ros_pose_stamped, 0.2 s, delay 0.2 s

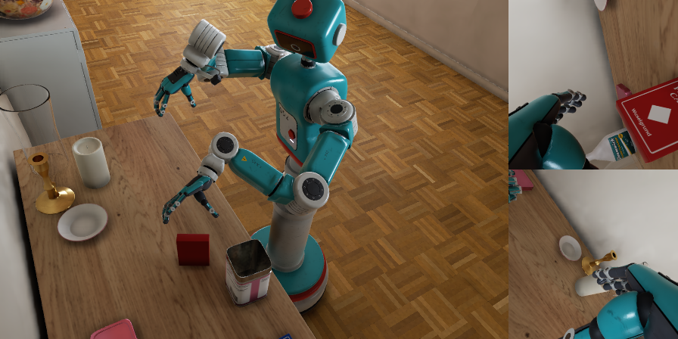R 416 14 242, 0 0 -100, 100 0 0, 63, tips 10 -8 81, 14 69 82, 3 70 83, -8 70 80, -19 69 68. L 475 228 123, 24 75 -62, -97 20 -13, 63, tips 10 20 74, 14 -82 75, 3 -83 75, -8 -82 73, -20 -79 59. Camera 645 708 763, -39 -60 -70, -87 48 7
right_pose: {position: {x: 0.4156, y: 0.0144, z: 0.2419}, orientation: {x: 0.707, y: 0.707, z: -0.002, w: 0.000}}
right_gripper: {position: 0.0634}
right_thumb: {thumb_x: 0.0098, thumb_y: -0.0076, thumb_z: 0.0813}
right_index: {index_x: 0.0139, index_y: 0.0694, index_z: 0.0821}
right_middle: {middle_x: 0.0026, middle_y: 0.0698, middle_z: 0.0827}
right_ring: {ring_x: -0.0083, ring_y: 0.0701, ring_z: 0.0803}
right_little: {little_x: -0.0186, little_y: 0.0686, little_z: 0.0676}
left_pose: {position: {x: 0.4749, y: 0.2282, z: 0.1234}, orientation: {x: -0.588, y: 0.679, z: 0.230, w: 0.373}}
left_gripper: {position: 0.0634}
left_thumb: {thumb_x: 0.0100, thumb_y: 0.0203, thumb_z: 0.0739}
left_index: {index_x: 0.0139, index_y: -0.0821, index_z: 0.0745}
left_middle: {middle_x: 0.0028, middle_y: -0.0827, middle_z: 0.0751}
left_ring: {ring_x: -0.0082, ring_y: -0.0822, ring_z: 0.0728}
left_little: {little_x: -0.0195, little_y: -0.0790, little_z: 0.0593}

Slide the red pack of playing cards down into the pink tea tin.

right_pose: {position: {x: 0.4155, y: 0.0143, z: 0.2420}, orientation: {x: 0.707, y: 0.707, z: -0.001, w: 0.000}}
left_pose: {position: {x: 0.4772, y: 0.2340, z: 0.1246}, orientation: {x: -0.760, y: 0.568, z: 0.166, w: 0.268}}
left_index: {index_x: 0.0139, index_y: -0.0816, index_z: 0.0741}
left_ring: {ring_x: -0.0084, ring_y: -0.0821, ring_z: 0.0732}
left_little: {little_x: -0.0197, little_y: -0.0793, little_z: 0.0590}
